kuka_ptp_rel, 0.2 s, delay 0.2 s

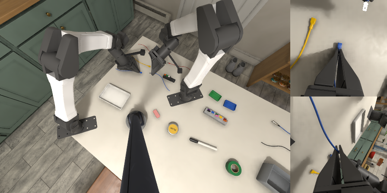R joints 6 4 130 59 37 -34, 222 -160 58, -22 78 -59, -45 45 77, 5. L joints 45 36 90 50 62 105, 288 -89 17, -28 -37 -88, -85 52 5, 4. Camera -106 -16 619, 35 -10 -93, -28 -96 0

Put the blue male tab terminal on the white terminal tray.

R: GRIP(0.0)
L: PTP_REL {A1 -0.02, A2 0.04, A3 0.30, A4 0.02, A5 -0.99, A6 0.07}
L: GRIP(19.6)
